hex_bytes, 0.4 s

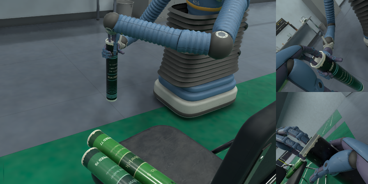R -82 584 1437, 37 -7 -93, -92 6 -38, 56, tips 8 8 145, 20 83 141, 6 76 142, -10 81 137. L -89 536 1383, 0 97 25, 10 25 -96, 113, tips 14 12 141, 22 -108 143, 6 -124 142, -11 -98 139. Camera 1080, 3 50 86, 100 -7 0

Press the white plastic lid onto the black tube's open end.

800800800800800800A598008008008008008008008008008008008007FD80482B77D84D7E80598008008008137F97E380080080080C7FF7CC
